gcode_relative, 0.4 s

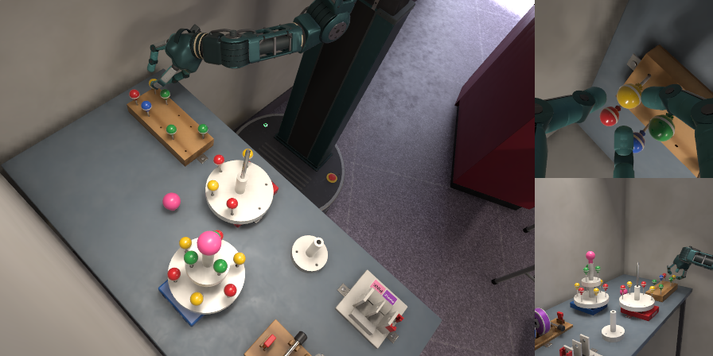R 434 -252 105, 43 -43 -79, 11 90 -43, 36, tips 0 -26 153, 23 13 153, -23 13 152. Camera 872 328 913, -45 -20 -87, -64 75 15

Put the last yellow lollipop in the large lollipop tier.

G91 G1 X7.4 Y-8.1 Z-20.8 A0.0 B0.0 C0.0 S35.9
